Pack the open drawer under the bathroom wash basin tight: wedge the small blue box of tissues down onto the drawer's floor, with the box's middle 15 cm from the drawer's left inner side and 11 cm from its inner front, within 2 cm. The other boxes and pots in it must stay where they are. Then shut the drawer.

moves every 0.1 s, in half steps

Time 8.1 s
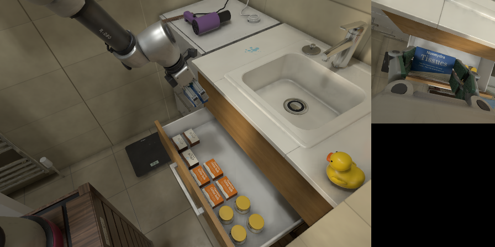C551 R499632393533593518547500412085

R494572484
R500572487
R502572490
R502570490
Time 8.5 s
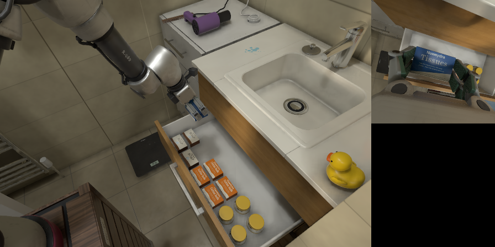C551 R499646391534593517547499412085

R502570493
R504572492
R505576493
R506580495
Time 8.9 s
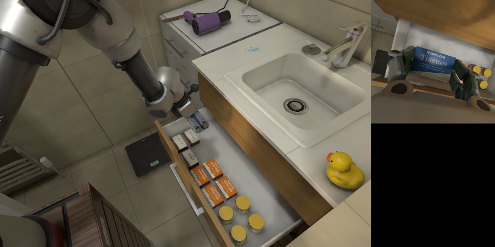C551 R499665390533593517547499412085

R506588495
R506594495
R505600496
R503602497
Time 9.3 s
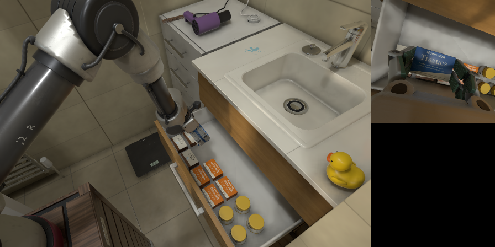C551 R500686389533593517547499412085

R503602497
R503592497
R504576499
R504550499
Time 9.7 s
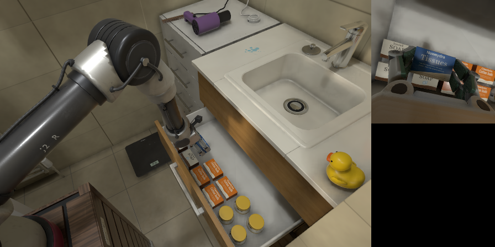C551 R500705389533593517547500412085

R502528499
R502510499
hold
hold
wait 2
